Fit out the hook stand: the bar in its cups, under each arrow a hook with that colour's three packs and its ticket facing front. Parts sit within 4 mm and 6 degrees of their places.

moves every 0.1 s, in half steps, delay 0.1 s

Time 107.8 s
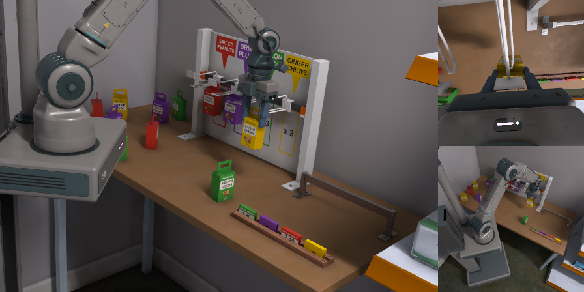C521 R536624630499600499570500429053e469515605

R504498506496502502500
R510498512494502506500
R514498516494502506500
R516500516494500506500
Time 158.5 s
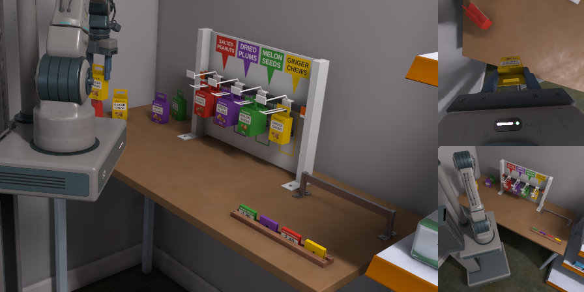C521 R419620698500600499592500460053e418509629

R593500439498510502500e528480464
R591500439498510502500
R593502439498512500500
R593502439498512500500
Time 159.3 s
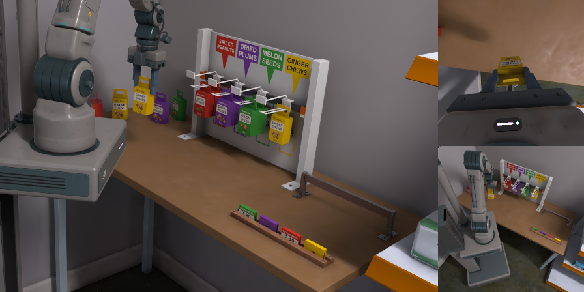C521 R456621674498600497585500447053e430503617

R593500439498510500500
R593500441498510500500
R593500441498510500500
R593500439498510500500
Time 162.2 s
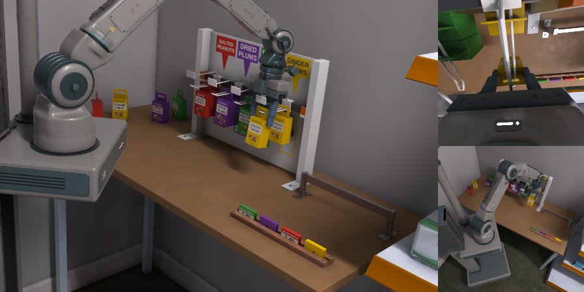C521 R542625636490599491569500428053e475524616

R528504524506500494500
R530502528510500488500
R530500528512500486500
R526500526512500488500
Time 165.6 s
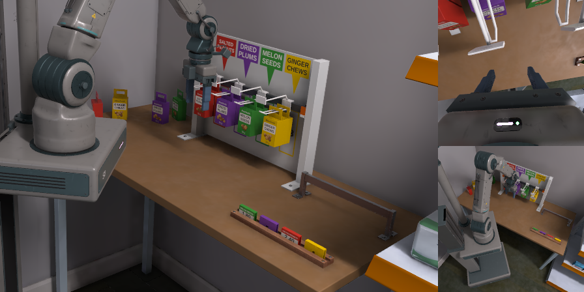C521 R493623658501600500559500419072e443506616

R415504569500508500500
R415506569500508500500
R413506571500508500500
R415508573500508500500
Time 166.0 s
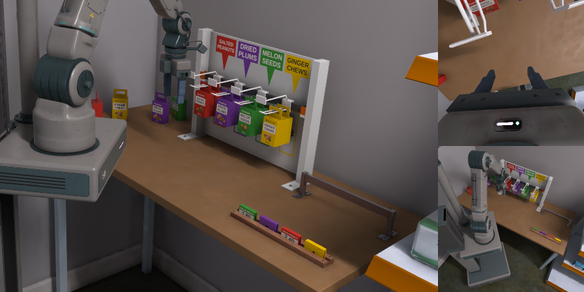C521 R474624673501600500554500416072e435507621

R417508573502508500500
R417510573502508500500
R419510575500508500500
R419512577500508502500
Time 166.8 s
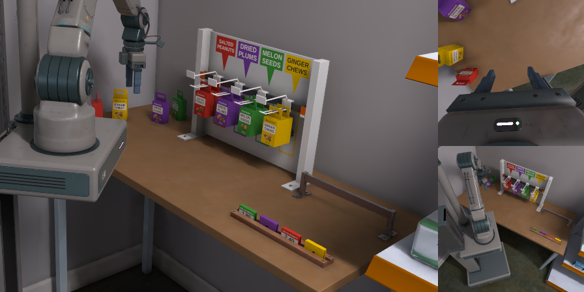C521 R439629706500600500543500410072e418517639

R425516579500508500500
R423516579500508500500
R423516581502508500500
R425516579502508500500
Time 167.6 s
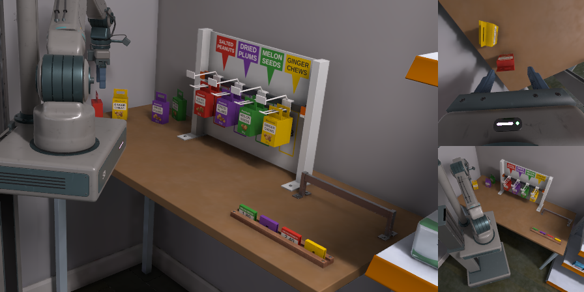C521 R407636738501600499532499405072e404541658

R498518504
hold
hold
hold
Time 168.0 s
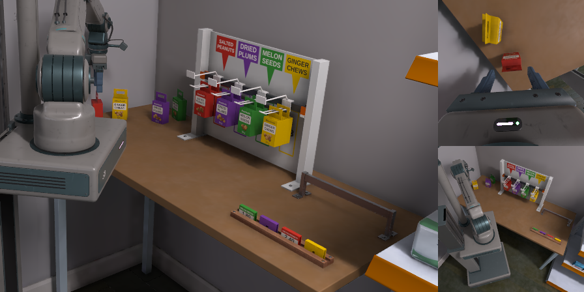C521 R405640741500600500531500405072e403545660

hold
hold
R500514498500498498500
R498530496500496498500
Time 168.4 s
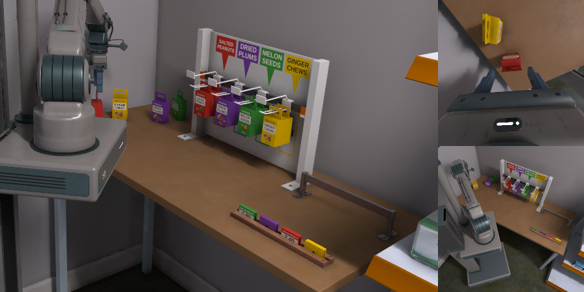C521 R406640741500600500531500405072e403545660

R496550496498496500500
R498560498
R500554500500498500500
R500536500
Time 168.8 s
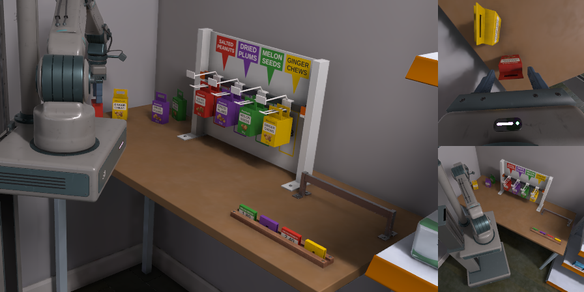C521 R405652740500600499533499406072e403550663

R500516498
hold
R500500500
R500500500500500500480
hold
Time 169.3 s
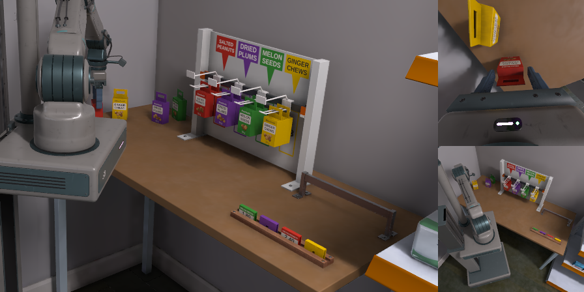C521 R405655740501600500534500406072e403553664

hold
hold
hold
hold
R500484500
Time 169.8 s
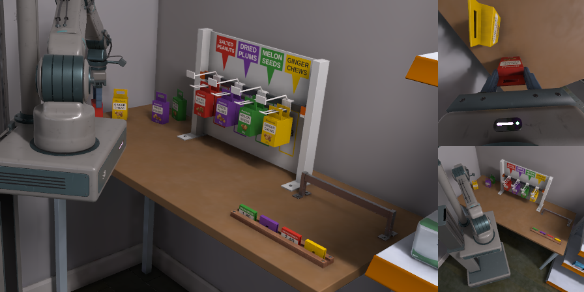C521 R405655740501600500534500406053e403553664

R500466500
R500438500
R500414500
R500396498
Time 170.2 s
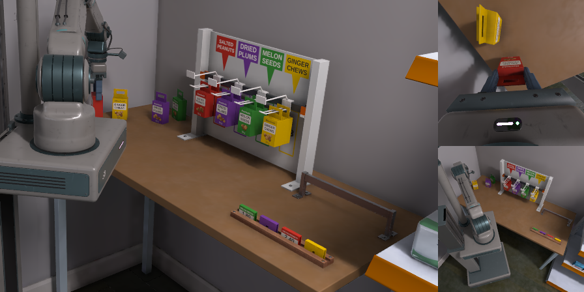C521 R405646740501600500534499406053e403549662

R500394498
R508404492500498500500
R522422482500496500500e506454472
R546452461498492502500
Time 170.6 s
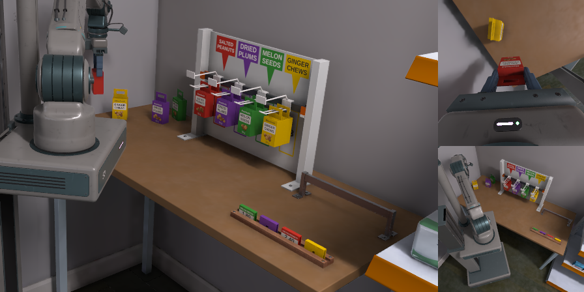C521 R406624739501600500535500406053e404538656

R565480445498488502500
R581496435498486502500
R583500431498484502500
R583500429498484502500
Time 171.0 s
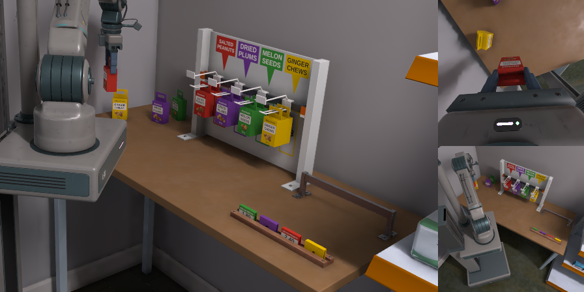C521 R421620727499600499543500410053e410527649

R583500429498484502500
R585502429498484502500
R585502431498486502500
R585500431498486502500
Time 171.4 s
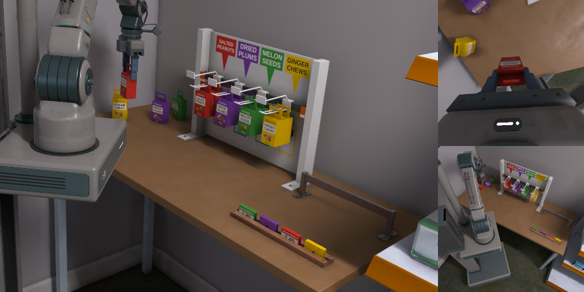C521 R439621712498600498553500416053e420518641

R583500431498484502500
R583502431498484502500
R585502431496484502500e534486474
R589502437498486502500
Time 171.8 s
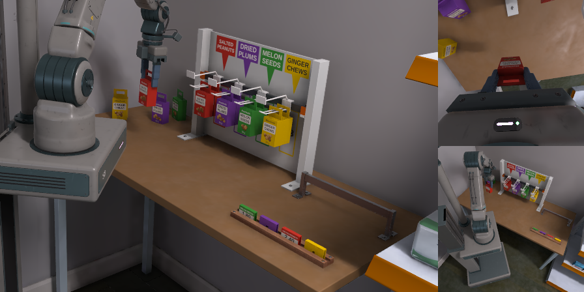C521 R459621695496600496564500423053e431513632

R591506445498488502500
R594510459498492500500
R590512473498494500500
R568512487
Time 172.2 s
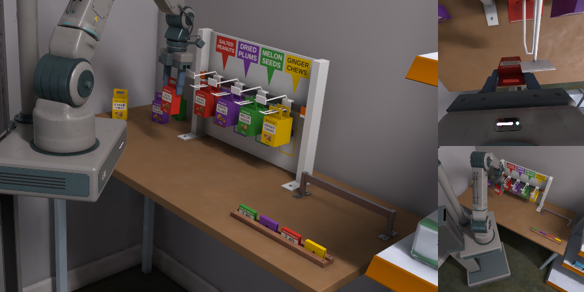C521 R479623686495600495569500428053e440514630

R544508495
R520504500
hold
hold
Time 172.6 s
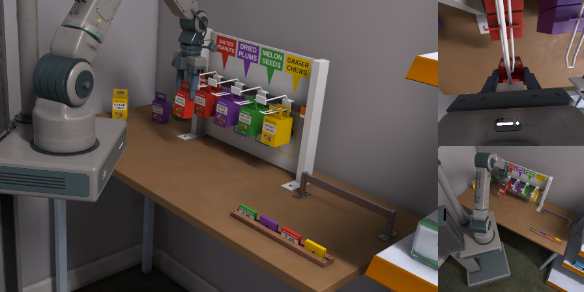C521 R485624685495600495570499428053e444516631

hold
hold
R504498504498500502500
R510500510496500506500
R514502514494500508500
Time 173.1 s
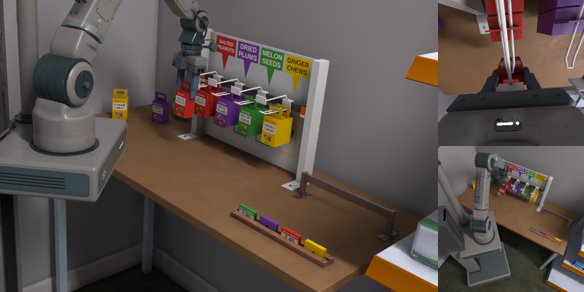C521 R485624686494600494570499428053e444516632

R518504516494500506500
R518504516
R516506516
R516506514504500498500
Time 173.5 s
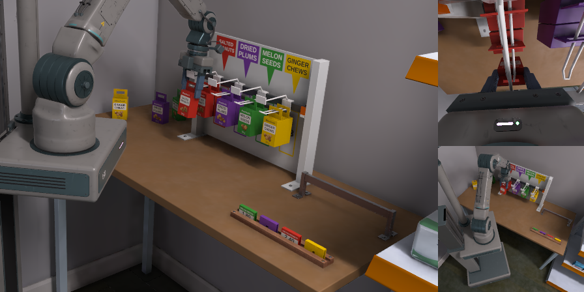C521 R489625689491599491570500428053e448521636

R516504516506500496500
R516502514510500492500
R516502514512500488500
R512502510510500488500
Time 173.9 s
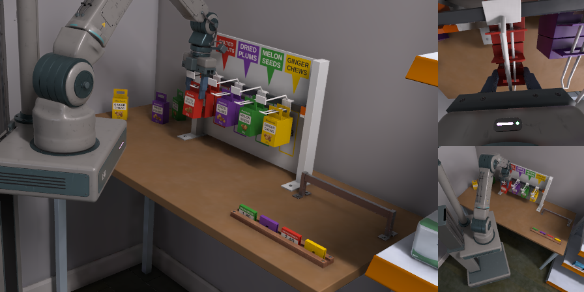C521 R493626693495600496570500428053e449522636

R506502508508500492500
R502504504504500496500
hold
hold
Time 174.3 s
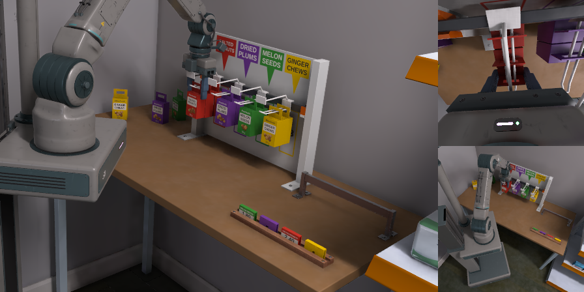C521 R494627694500600500570500428053e448521636

hold
R500498498500500500519
hold
R500500500
hold
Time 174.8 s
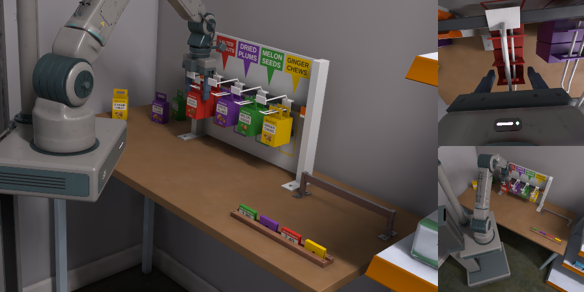C521 R494627694500600500570500428072e448521636

R500500500
hold
hold
hold
R496486496
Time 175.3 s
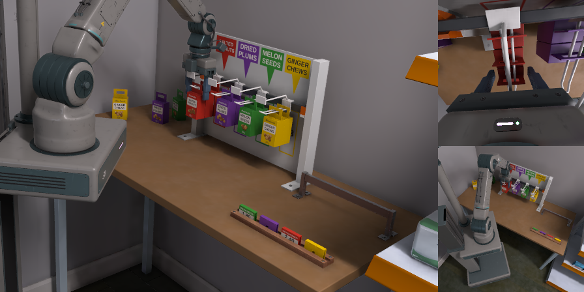C521 R494627694500600500570500428072e448521636

R490474490
R470474472
R451482455
R439488455500498500500
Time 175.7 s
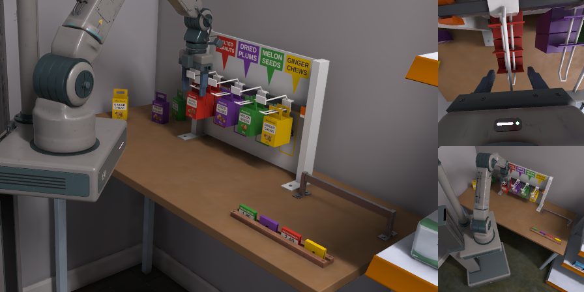C521 R489623690500600500570500428072e445517633

R434492469500496500500
R432500511500488500500e464488498
R435508551500480500500
R435512579498474500500
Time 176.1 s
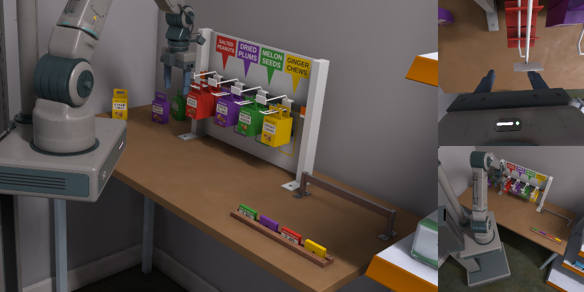C521 R476621688501600501574500433072e438511627

R433512587498474500500
R433510589500474500500
R431512589502472500500
R433512589502472500500
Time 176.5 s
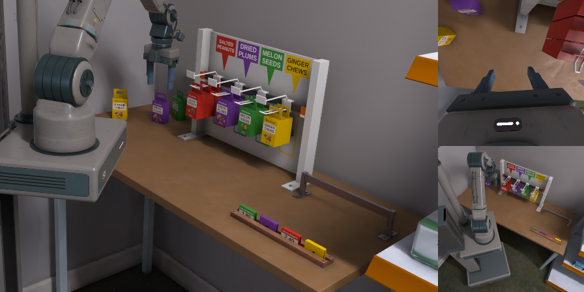C521 R461624707501600500586499448072e434517637

R431512589500472500500
R431514589500472500500
R433518589500472500500
R433520589502472500500
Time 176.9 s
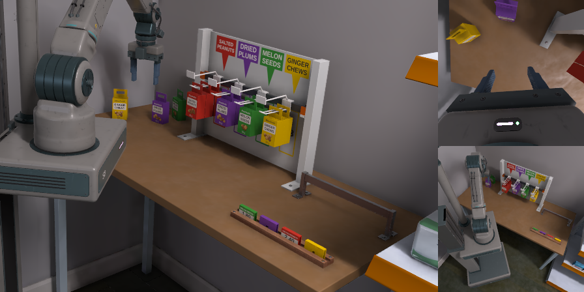C521 R447627726501600500595499468072e430527648

R433522589502472500500
R431524587500470500500
R433526585500470500500
R439530579502472500500
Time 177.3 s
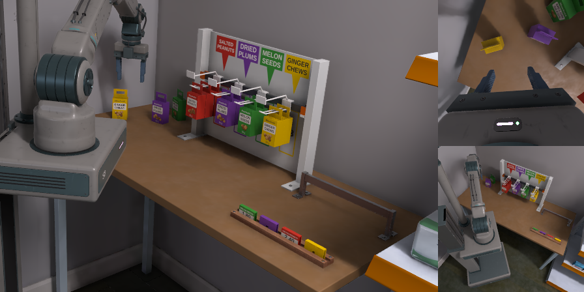C521 R430632747501600500600499491072e424549663

R449532567502476500500
R468532540502486500500
R486530518502494500500
R498516506
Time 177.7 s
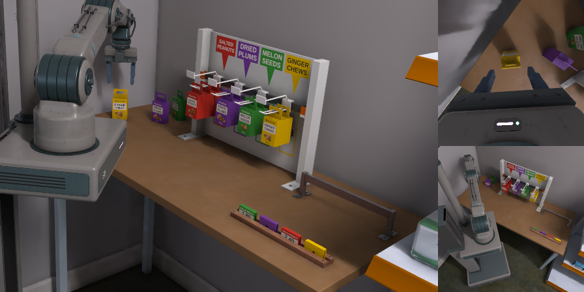C521 R423640756501600500600499503072e420567669

hold
R500500500
hold
hold
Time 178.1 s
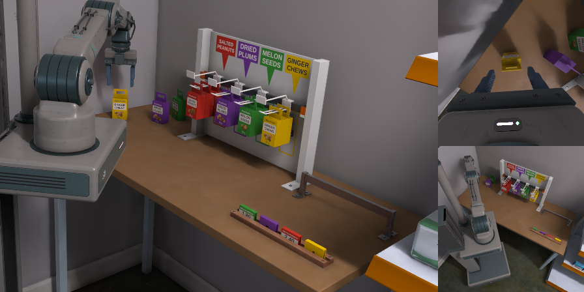C521 R423640757501600501600499503072e420567669

hold
R502512498
R502530498
R502550498500502502500
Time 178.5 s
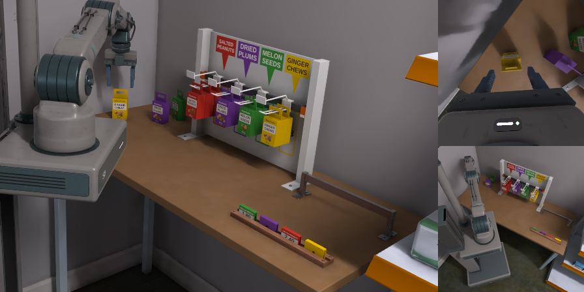C521 R423643756501600501600499503072e420568670

R502560498
R502552500
R500536500
R498516500
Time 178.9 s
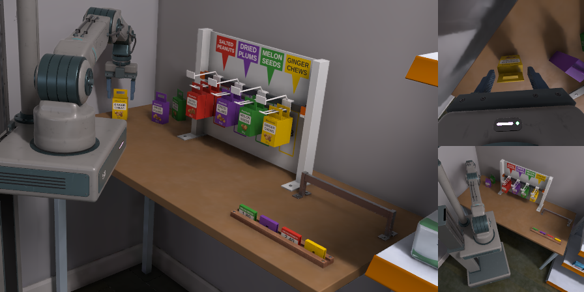C521 R424654757500600501600500502072e421574671

hold
hold
R500500500498500500480
hold
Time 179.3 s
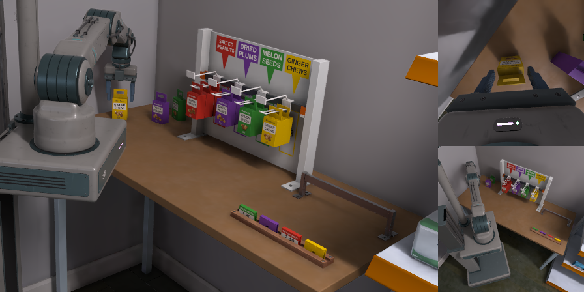C521 R423655756500600501600500502072e421574671

R500500500
hold
hold
hold
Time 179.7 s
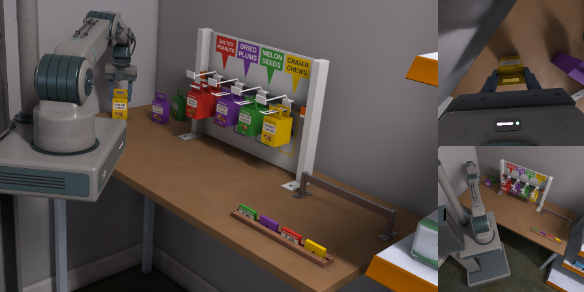C521 R423655757500600500600500502053e420575671

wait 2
R500484498
R500466498
R500434500
R502410500
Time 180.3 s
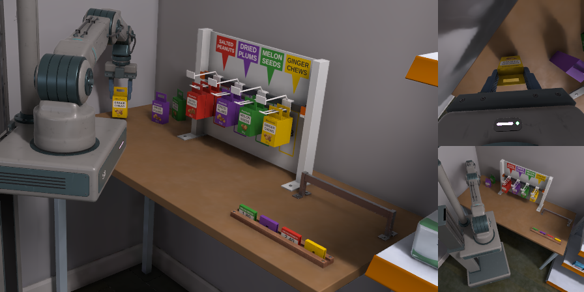C521 R423650756500600500600500502053e420571670

R502394500
R502394496
R508406488500502500500
R518424474500504500500
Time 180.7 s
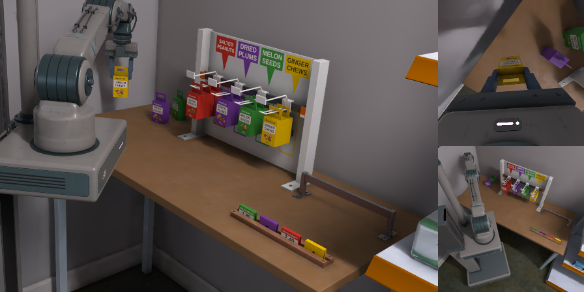C521 R424631756500600500600500502053e421563669

R533454450500510500500e512400460
R549480425498514500500e517392448
R559494411498516500500e523398442
R563498407498516500500e525412442
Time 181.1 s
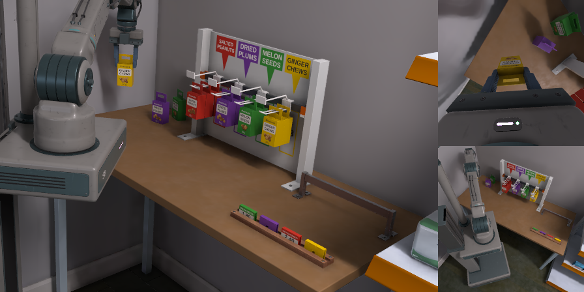C521 R430620746500600500600500496053e423544660

R563500405498516502500e525424442
R563500405498516502500
R565500407498516500500
R563500407498516500500
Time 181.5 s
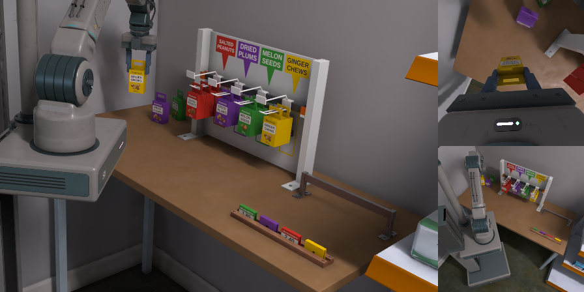C521 R445620724499600499598501483053e430523645

R563500409498516500500
R565500409496518500500
R567502411496518500500
R569502411498516502500
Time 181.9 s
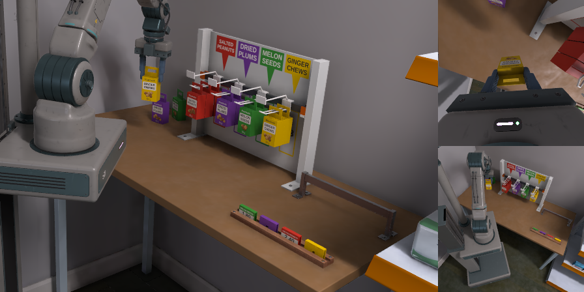C521 R459620704499600498595500470053e435515634

R569500413498516502500
R571500413498516500500
R571500415498516500500
R573500415498516500500
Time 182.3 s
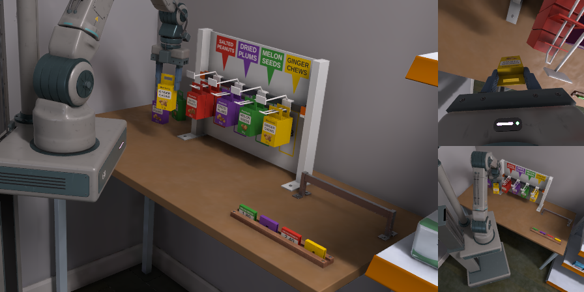C521 R474621686498600497591501459053e440510625

R573500417498516500500
R573502417498518500500
R575502417498518500500e522494476
R575500417498516500500e524498480
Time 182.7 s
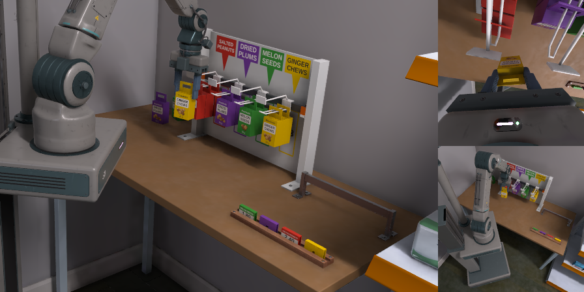C521 R490621668497600497585501448053e445508618

R573500417498516500500
R573502417498516500500
R575502417498516500500
R575502417498516500500
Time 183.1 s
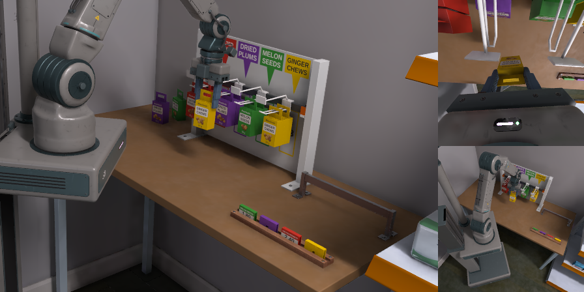C521 R504621652496600496579500439053e450508614

R577504423498516500500
R583506429498514500500
R589510447498510500500
R590512467500506500500
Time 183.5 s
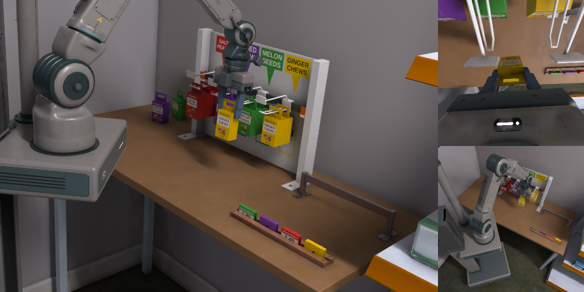C521 R523622634495600495571500430053e462512610

R570512483500504500500
R546510493
R522504498
R508500500
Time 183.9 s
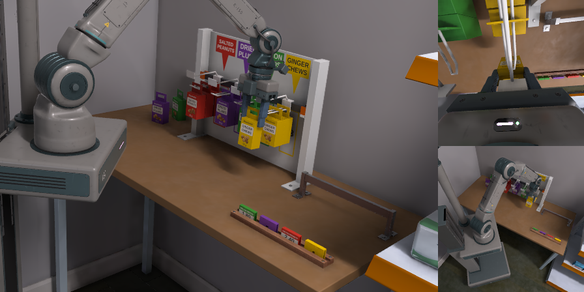C521 R536625630495600495569500428053e469517611

hold
hold
hold
hold
R504500506498500502500e502510514
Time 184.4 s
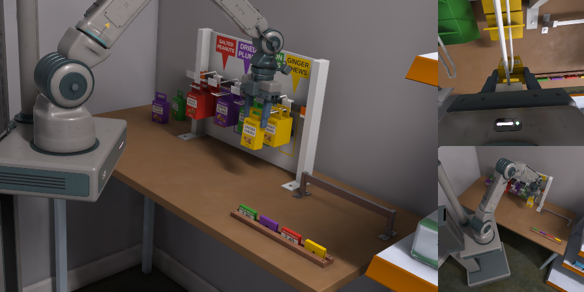C521 R537625630495600495569500428053e470517611

R508500512494500506500
R514500516494500506500
R516500516494500506500
R516504516
